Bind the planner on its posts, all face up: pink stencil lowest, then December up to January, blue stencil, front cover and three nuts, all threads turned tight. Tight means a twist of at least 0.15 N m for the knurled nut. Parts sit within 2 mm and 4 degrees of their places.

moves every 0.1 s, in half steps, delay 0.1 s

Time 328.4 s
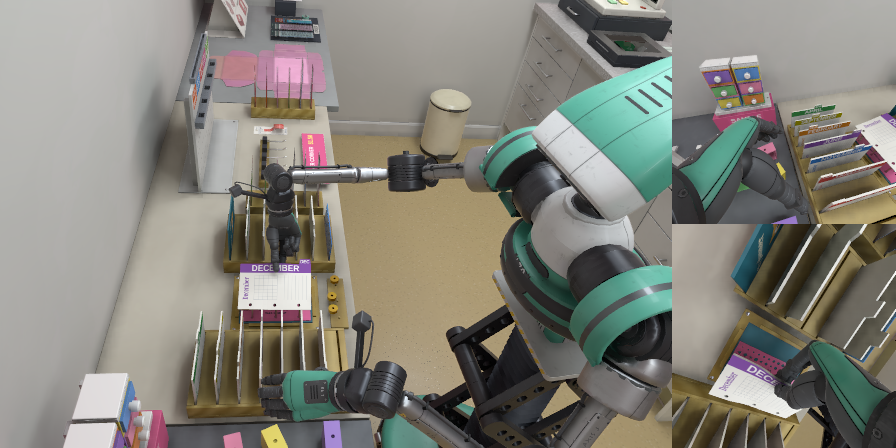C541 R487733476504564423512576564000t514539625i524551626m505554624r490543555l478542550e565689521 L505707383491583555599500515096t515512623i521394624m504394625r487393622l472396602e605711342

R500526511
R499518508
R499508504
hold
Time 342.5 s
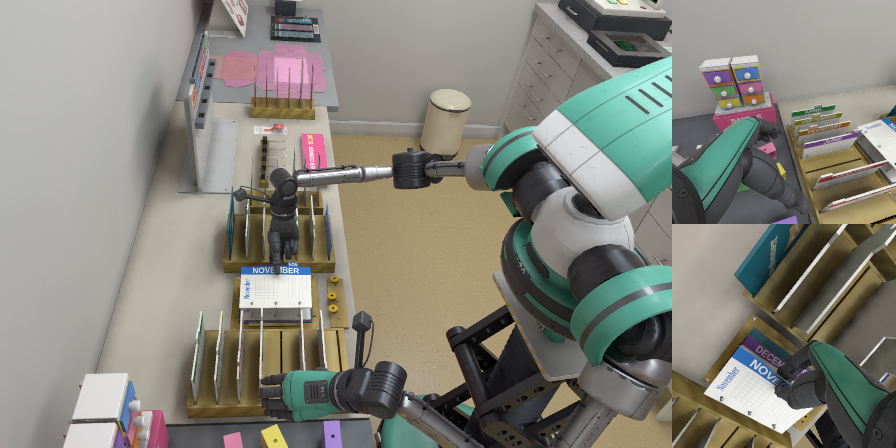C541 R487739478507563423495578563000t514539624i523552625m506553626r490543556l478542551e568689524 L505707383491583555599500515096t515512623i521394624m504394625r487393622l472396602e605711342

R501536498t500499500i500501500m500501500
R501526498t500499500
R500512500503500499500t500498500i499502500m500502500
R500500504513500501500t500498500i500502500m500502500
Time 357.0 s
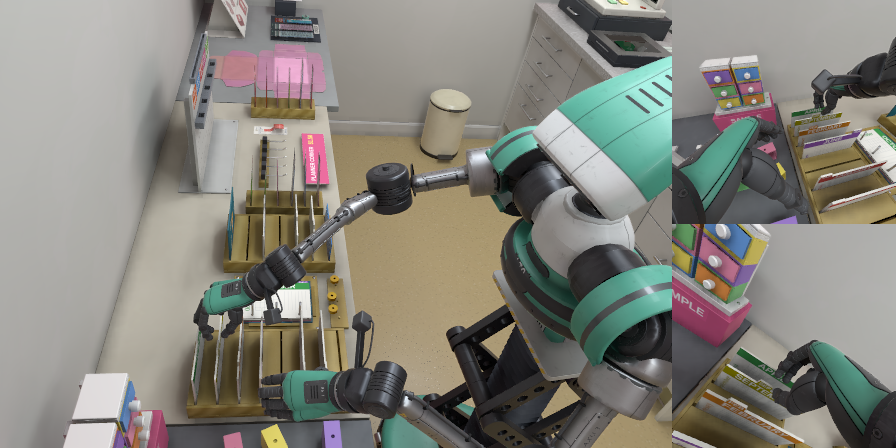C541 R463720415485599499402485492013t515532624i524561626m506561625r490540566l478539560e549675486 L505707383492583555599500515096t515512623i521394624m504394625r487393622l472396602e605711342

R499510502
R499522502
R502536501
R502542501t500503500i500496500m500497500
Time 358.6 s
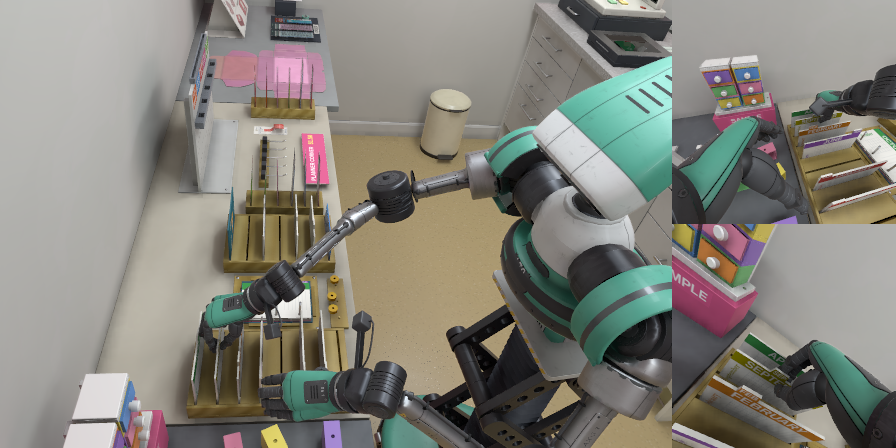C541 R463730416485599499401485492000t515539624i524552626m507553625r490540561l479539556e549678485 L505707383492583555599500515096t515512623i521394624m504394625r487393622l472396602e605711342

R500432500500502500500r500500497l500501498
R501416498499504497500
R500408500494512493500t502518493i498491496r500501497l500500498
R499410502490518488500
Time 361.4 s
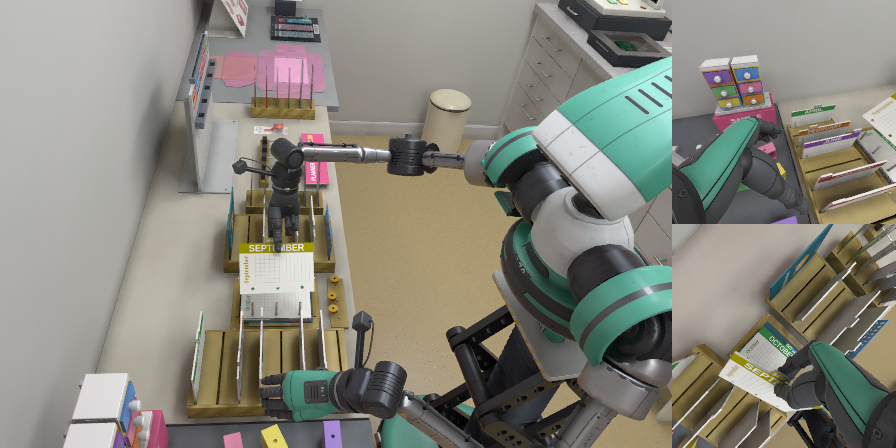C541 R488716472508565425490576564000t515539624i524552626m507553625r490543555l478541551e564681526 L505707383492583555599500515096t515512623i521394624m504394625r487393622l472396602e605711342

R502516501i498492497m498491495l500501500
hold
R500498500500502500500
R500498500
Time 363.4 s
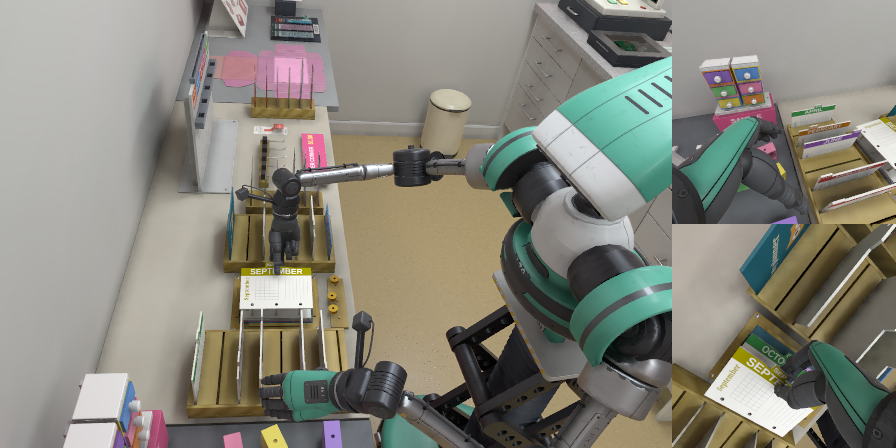C541 R488736476505563422493578562000t515539624i524553626m505553625r490543555l478542551e568688527 L505707383491583555599500515096t515512623i521394624m504394625r487393622l472396602e605711342

R500500506
R498500512
R498498512t501517493
R499498508
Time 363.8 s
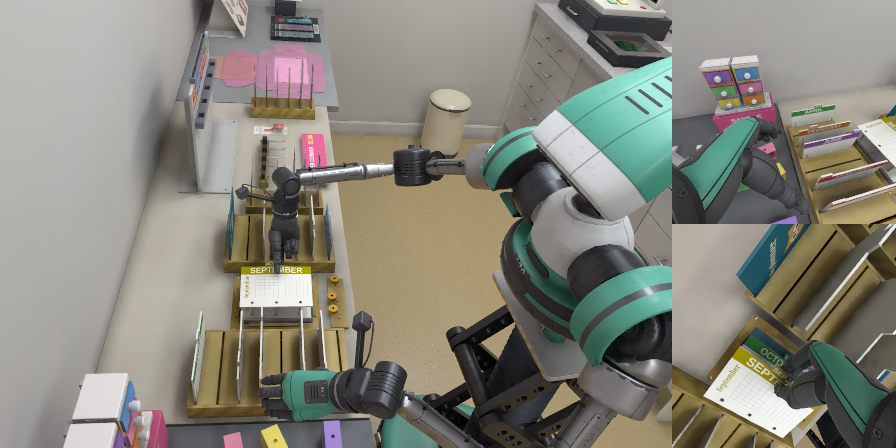C541 R487736478505563422493578563000t515540624i524553626m505553625r490543555l478542551e568687527 L505707383492583555599500515096t515512623i521394624m504394625r487393622l472396602e605711342

R500502504
R500506504
hold
hold
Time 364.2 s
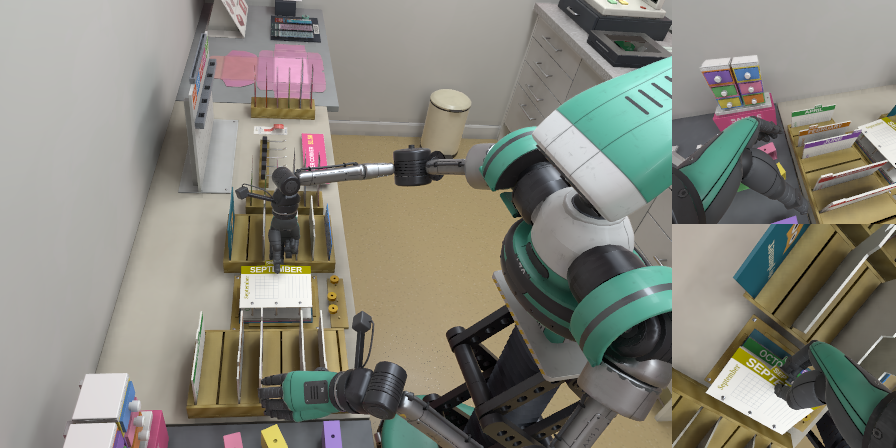C541 R487737479505563422493578563000t515539624i524553626m505553625r490543555l478542551e569688527 L505707383492583555599500515096t515512623i521394624m504394625r487393622l472396602e605711342

hold
R500508500
R500520500t501513495i499493497m500494497
R500530500t500504499i500498499m500498499
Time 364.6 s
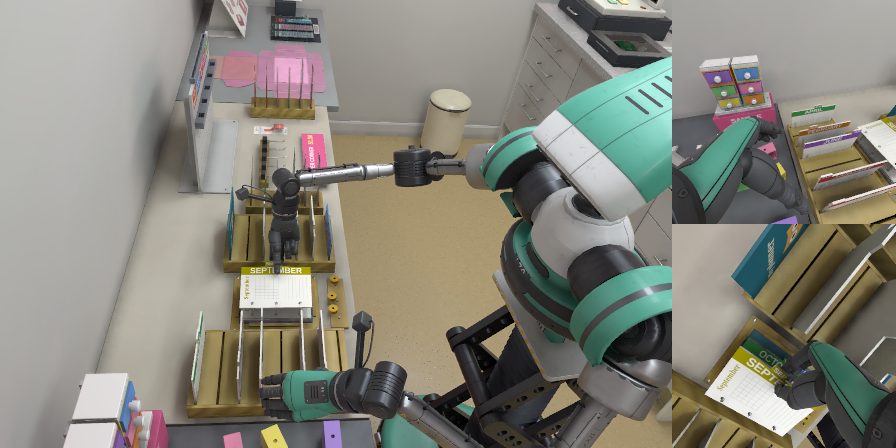C541 R487739479505563422493578563000t515539624i524553626m505553625r490543555l478542551e569688527 L505707383491583555599500515096t515512623i521394624m504394625r487393622l472396602e605711342

R500532500t500499500i500501500m500501500
R500520500502500501500t500499500i499501500m500501500
R502506501506500500500t500498500i499502500m500502500
R500498506519502501500t500498500i499502500m500502500
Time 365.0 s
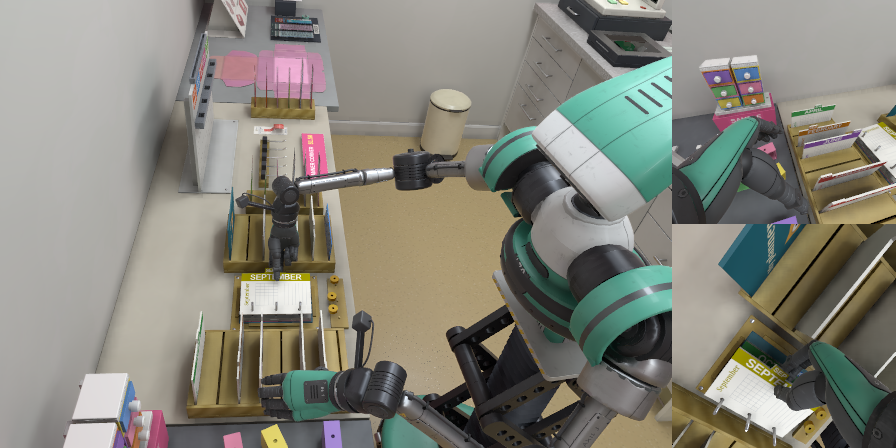C541 R487744479505564424493576564003t514537624i524555626m505555626r490543555l478542551e569689526 L505707383492583555599500515096t515512623i521394624m504394625r487393622l472396602e605711342

R499494513531500503500t500495500i500507500m500506500r500499501l500499501
R499490515534494506500t501495500r500499502l500500503
R497490518533490508500t501497500i500504499m501504499r500498506l500499504
R499488515527480513500r500499504l501498506
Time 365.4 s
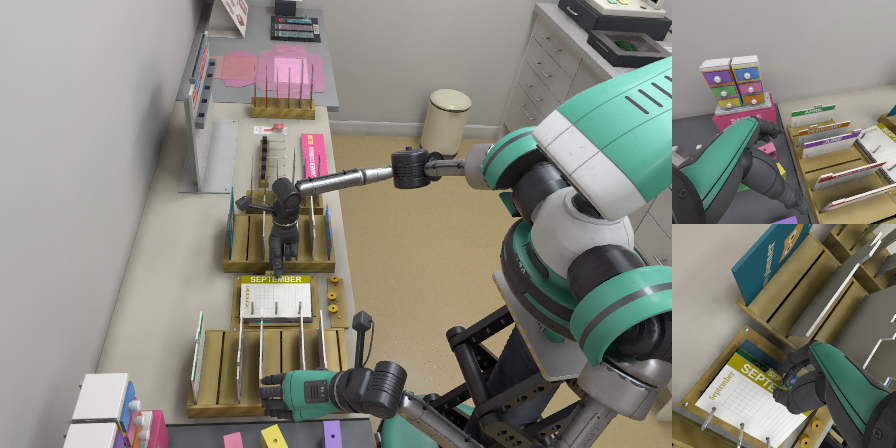C541 R487743483504581441488559580014t515532624i523561626m506561626r490542558l478542554e567687525 L505707383492583555599500515096t515512623i521394624m504394625r487393622l472396602e605711342

R501482509518472513500t500501500r500498507l501498503
R500464504514468514500r500499505l500500502e504478519
R500444500512466513500r500499504l500500502e503472520
R501430498514466514500r500500502e503472520
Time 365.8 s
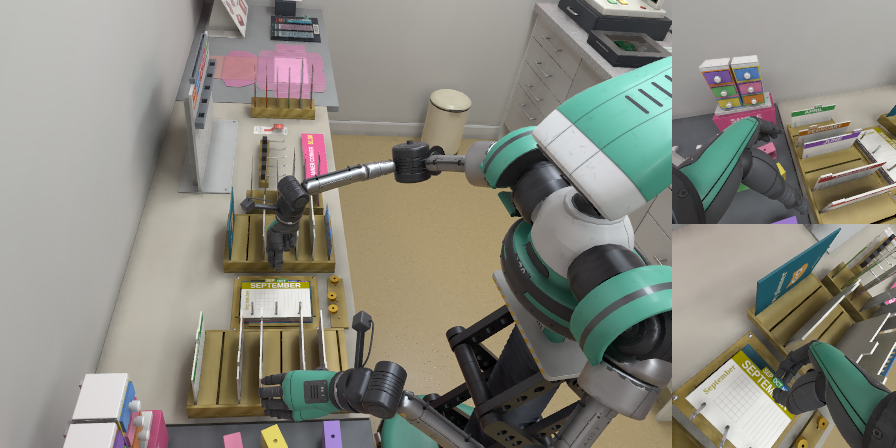C541 R487736485508588453463546581013t515533625i523561625m506561625r490540565l478540558e568683529 L505707383491583555599500515096t515512623i521394624m504394625r487393622l472396602e605711342

R502426501512466513500e504474523
R511426517512466513500e515470534
R523434536512466513500l501499501
R535452560511466515500
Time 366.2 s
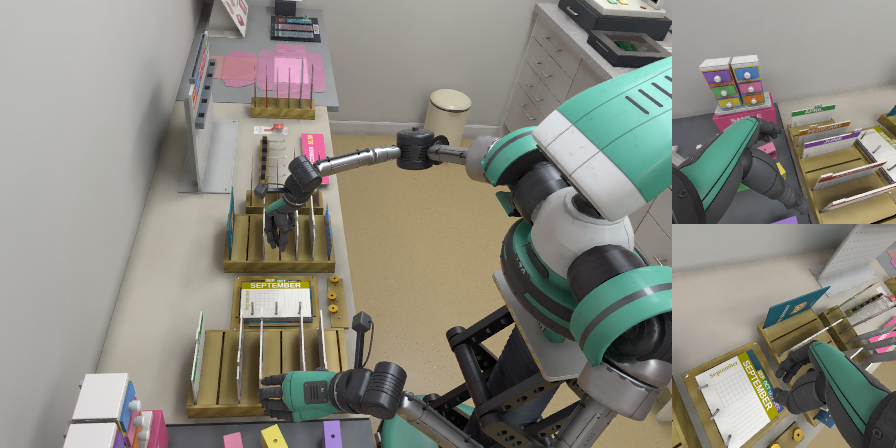C541 R489720489508593465439533572013t515533625i523561625m506561625r490540566l478540559e572676536 L505707383492583555599500515096t515512623i521394624m504394625r487393622l472396602e605711342

R547472580511466515500
R550486588512466513500
R549494589512466513500
R548500587512468513500
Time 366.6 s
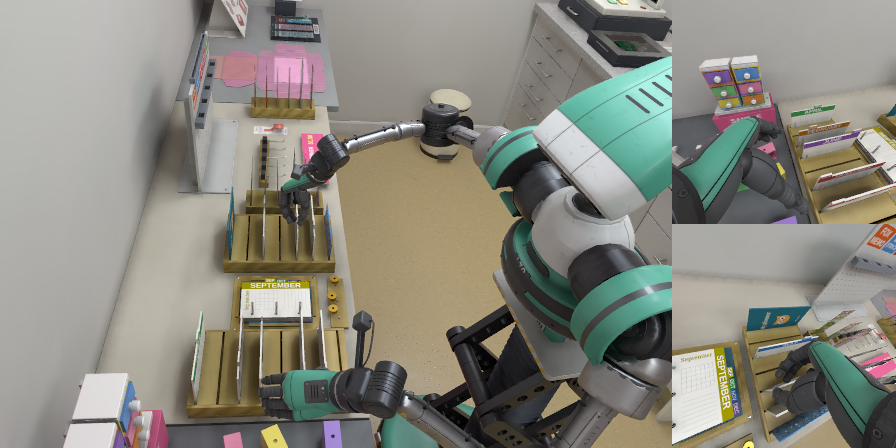C541 R499717508505597476419518556013t515533625i523561625m506561625r490540566l479539560e590665552 L505707383492583555599500515096t515512623i521394624m504394625r487393622l472396602e605711342

R547498580512468513500
R537498561512466513500
R526498540512466513500
R512500519511468515500
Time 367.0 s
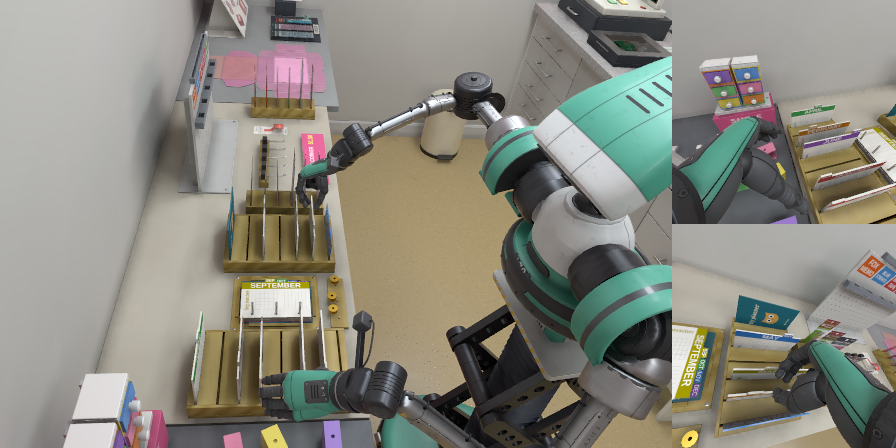C541 R507717521501599485408506538013t515533625i523561625m506561625r490540566l479539560e603651557 L505707383491583555599500515096t515512623i521394624m504394625r487393622l472396602e605711342

R504500506511468515500
R503500499512466513500
R503502499512466513500
R501508498511468515500
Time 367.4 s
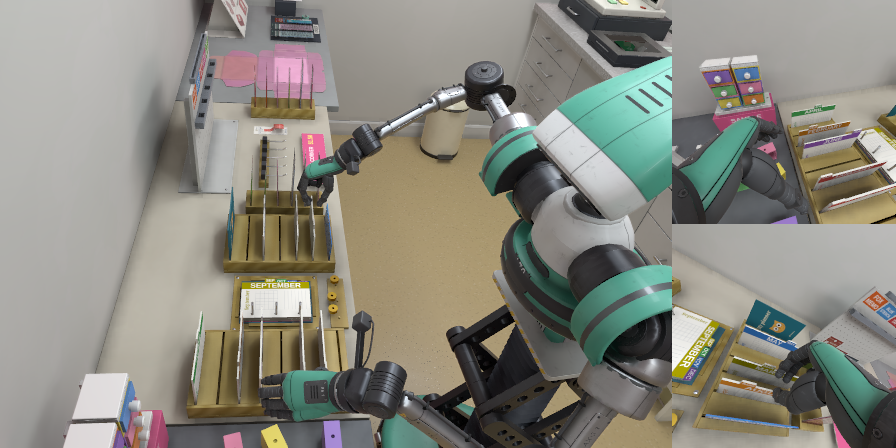C541 R508717522491599495401492510013t515533625i523561625m506561625r490540566l479539560e610643557 L505707383492583555599500515096t515512623i521394624m504394625r487393622l472396602e605711342

R501514498510472512500
R503514499507480509500
R502512501504488506500
hold
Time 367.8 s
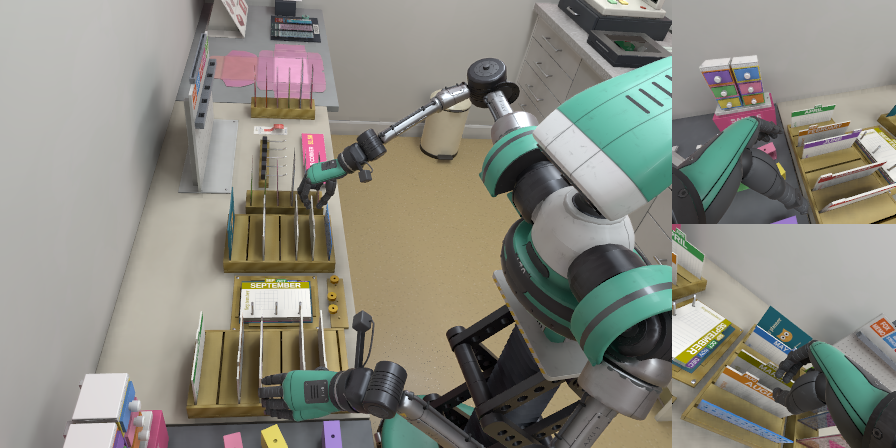C541 R508720522485599499401484493013t515533625i523561625m506561625r490540566l479539560e611642557 L505707383492583555599500515096t515512623i521394624m504394625r487393622l472396602e605711342

hold
hold
R500510500
R500522500
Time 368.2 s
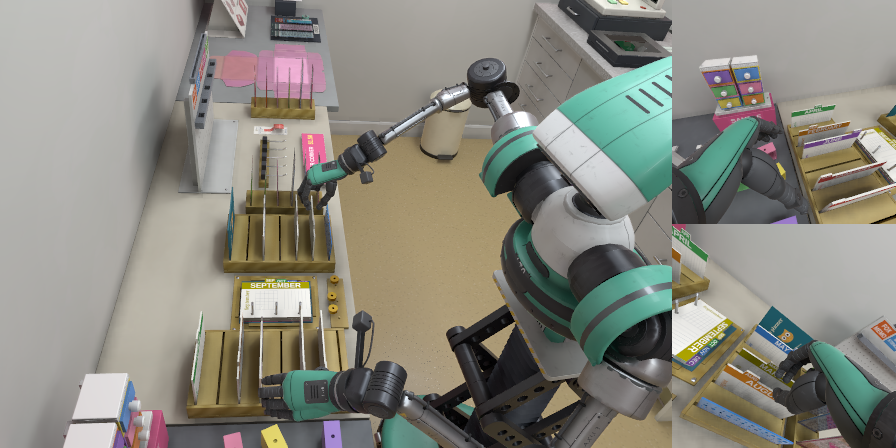C541 R508721522484599499402484493013t515533625i523561625m506561625r490540566l479539560e611642557 L505707383491583555599500515096t515512623i521394624m504394625r487393622l472396602e605711342

R499536502
R499544504t500503500i500498500m500498500
R499538502t500505500i500496500m500496500
R499528502t500505500m500496500
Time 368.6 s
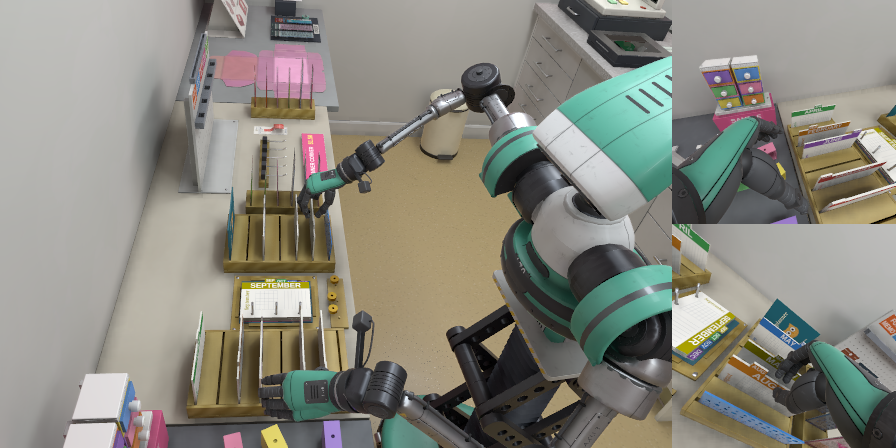C541 R508729523485599499401484493009t515535625i523559625m506559625r490540566l479539560e608646557 L505707383492583555599500515096t515512623i521394624m504394625r487393622l472396602e605711342

R500514500t500505500i500496500m500496500
R500504500t500505500i500496500m500495500
Rt500505500i500496500
Rt500500499i500495500m500501500
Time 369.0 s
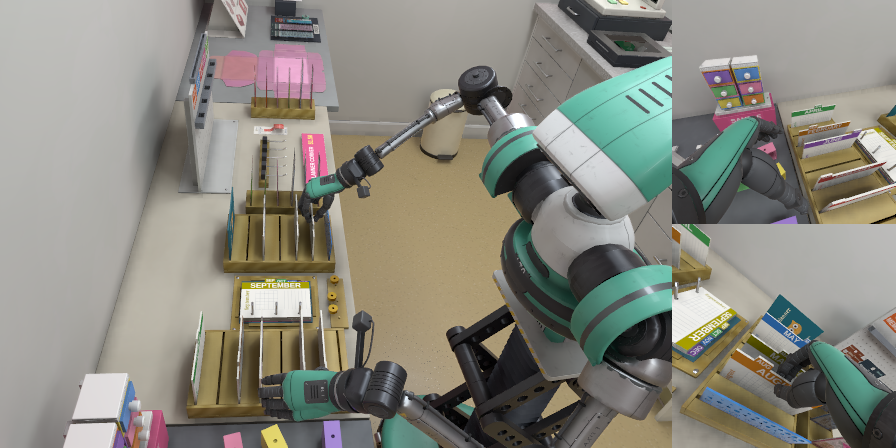C541 R508731523484599499401484493001t515539625i523555626m507555626r490540566l479539560e607647557 L505707383491583555599500515096t515512623i521394624m504394625r487393622l472396602e605711342

Rt500506498i500498499m500498499
Rt501513495i499496498m499495497r500500498l500500498
R500496500t502520493i498494497m499492496r500500497
R500490500i498492497m499492496l501500497
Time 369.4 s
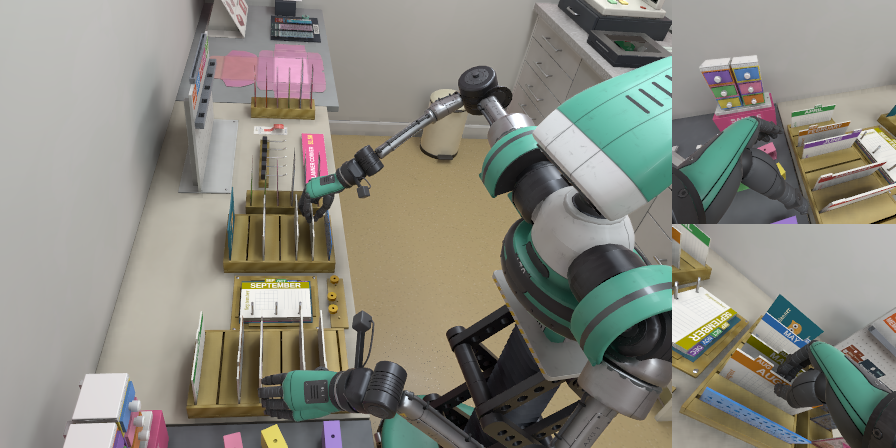C541 R508731523485599499401484493000t515541624i523555625m506555625r490540564l479539558e608647557 L505707383492583555599500515096t515512623i521394624m504394625r487393622l472396602e605711342

R500472500r500500497
R500454500r500500497l501501497
R500432500i498491496r500500497
R500416500499504497500r500500497l500500498e524472498
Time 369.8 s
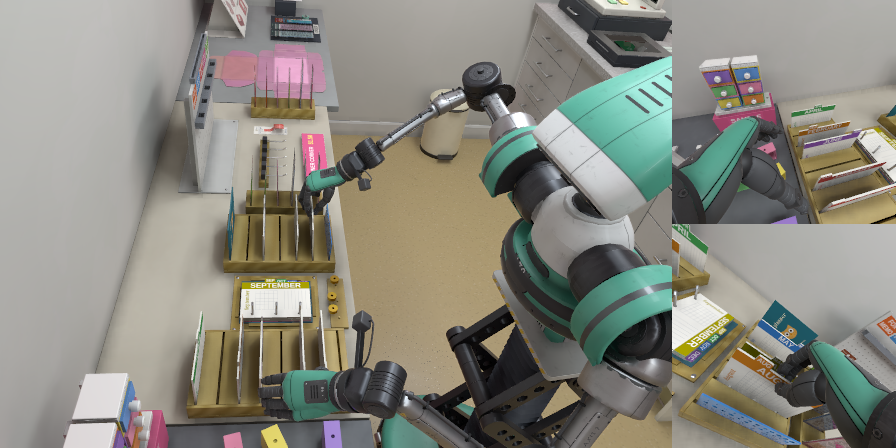C541 R507721523484599499402484493000t515542624i523555625m506555625r490540561l479540555e610642557 L505707383492583555599500515096t515512623i521394624m504394625r487393622l472396602e605711342

R500410500495512492500r500500497l500500498
R499412497488520487500
R496422494485524484500
R490436486486528482500r499501498l500501498
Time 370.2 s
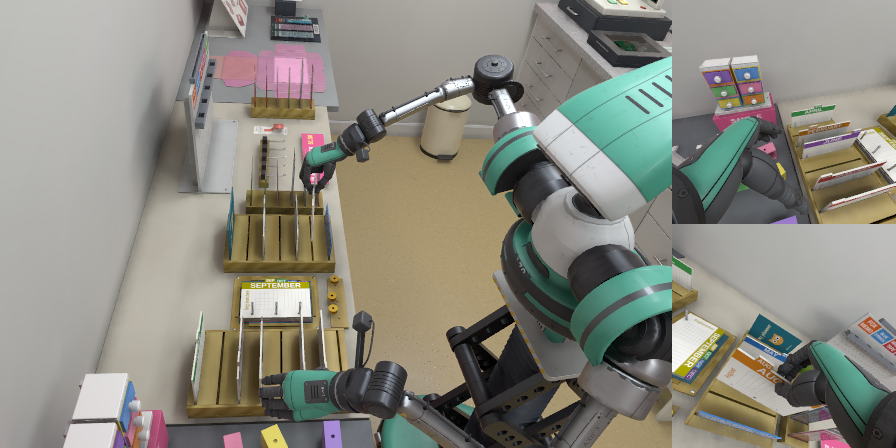C541 R507705523491599494401491505000t515542624i523555625m506555625r491540558l479540553e613639557 L505707383491583555599500515096t515512623i521394624m504394625r487393622l472396602e605711342

R483460466486530482500
R476480446484530481500
R470494433484530481500r500502499l500501499
R466498425486530482500
